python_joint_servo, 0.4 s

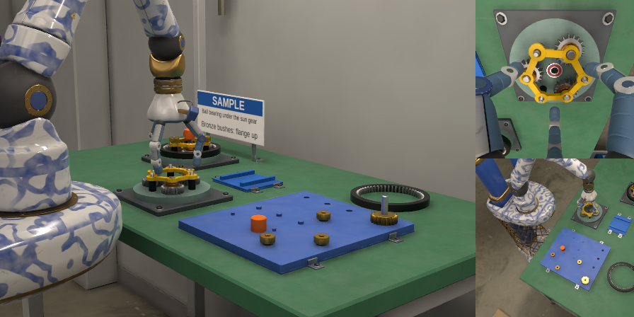R joints -9 26 16 114 -11 41 -116, 446 155 902, 1 -1 -100, -85 53 -1, 91, tips 0 -55 147, 46 27 147, -45 26 147. Torso joints 529. Base. Camera -350 -1003 1223, 63 74 -22, 76 -65 0
arm.servo_j([-0.158, 0.460, 0.275, 1.993, -0.198, 0.711, -2.025])
arm.gripper.move(0.091)
arm.move_thumb(0.000, -0.055, 0.147)
arm.move_index(0.046, 0.027, 0.147)
arm.move_middle(-0.045, 0.026, 0.147)
torso.move(0.529)
base.move(0.000, 0.000, 0.000)

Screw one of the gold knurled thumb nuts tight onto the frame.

arm.servo_j([-0.144, 0.448, 0.279, 1.989, -0.192, 0.728, -2.041])
arm.gripper.move(0.098)
arm.move_thumb(0.000, -0.056, 0.147)
arm.move_index(0.049, 0.028, 0.147)
arm.move_middle(-0.049, 0.028, 0.147)
